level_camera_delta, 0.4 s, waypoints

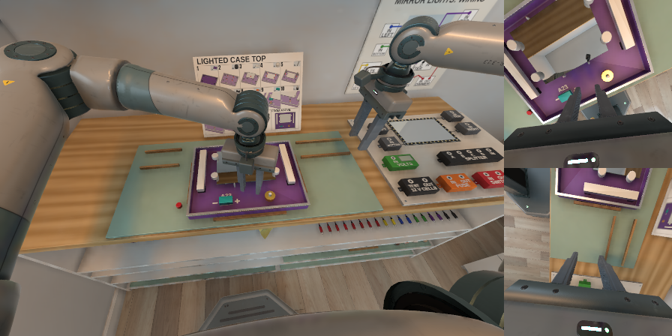R 317 404 441, 0 100 0, -10 0 99, 50. L -5 491 327, 0 100 1, 97 0 -23, 34. Base. Camera 575, 0 77 63, 100 0 0

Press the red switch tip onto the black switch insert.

R500499500 L400501492499402500500 B500500500
